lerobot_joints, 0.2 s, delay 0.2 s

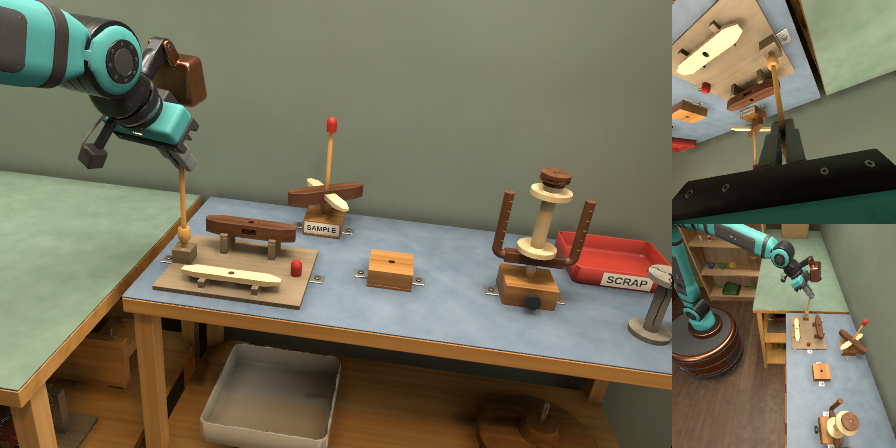R joints 36 5 98 0 34 0, 708 -467 173, 55 -39 -74, 58 81 0, 7. Camera -91 -510 453, 88 -22 -43, -20 -98 8
{"j1.pos": 35.9, "j2.pos": 5.4, "j3.pos": 98.3, "j4.pos": 0.5, "j5.pos": 34.0, "j6.pos": -0.5, "grip.pos": 6}

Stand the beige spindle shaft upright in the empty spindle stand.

{"j1.pos": 38.3, "j2.pos": 6.0, "j3.pos": 91.3, "j4.pos": 0.9, "j5.pos": 40.5, "j6.pos": -1.0, "grip.pos": 0}
